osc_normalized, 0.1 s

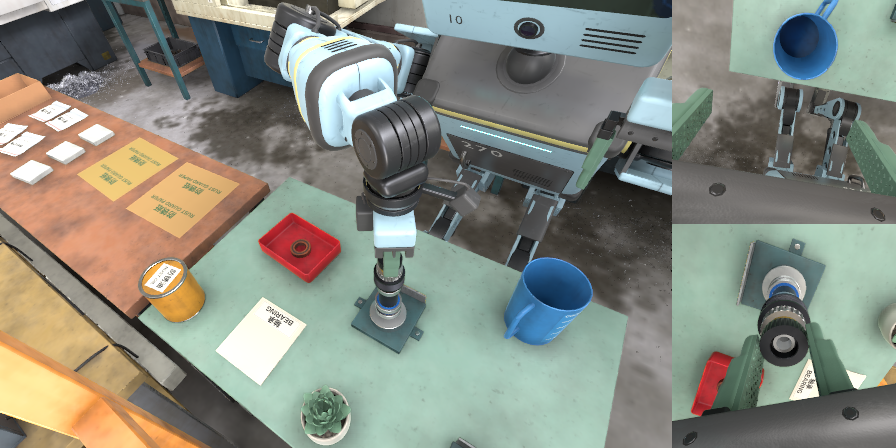R 548 -39 195, 0 0 -100, 83 56 0, 36. L 383 200 306, 0 0 -100, 0 -100 0, 110. Base. Camera 823 114 625, -49 -45 -74, -59 80 -9

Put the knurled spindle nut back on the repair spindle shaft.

[0.000, 0.000, 0.000, 0.002, 0.000, -0.350, 0.53, 0.000, 0.000, 0.000, 0.000, 0.000, 0.000, -1.00, 0.000, 0.000, 0.000]
